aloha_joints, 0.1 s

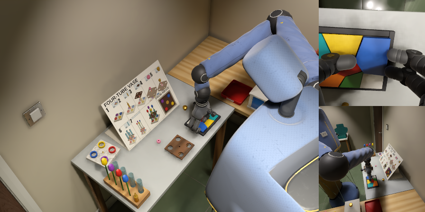R joints 84 36 -112 118 -69 -17 62, 585 -143 28, 0 0 -100, -30 95 0, 45, tips 0 -36 160, 15 32 161, -15 32 161. Torso joints 782. Base. Camera -281 578 1460, 58 -32 -75, -53 -84 -5
[1.465, 0.629, -1.961, 2.055, -1.201, -0.291, 1.089, 0.30, 0.000, -0.036, 0.160, 0.015, 0.032, 0.161, -0.015, 0.032, 0.161, 0.782, 0.000, 0.000, 0.000]

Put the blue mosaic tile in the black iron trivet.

[1.460, 0.630, -1.962, 2.052, -1.195, -0.298, 1.083, 0.20, 0.000, -0.026, 0.155, 0.015, 0.026, 0.158, -0.015, 0.024, 0.158, 0.782, 0.000, 0.000, 0.000]
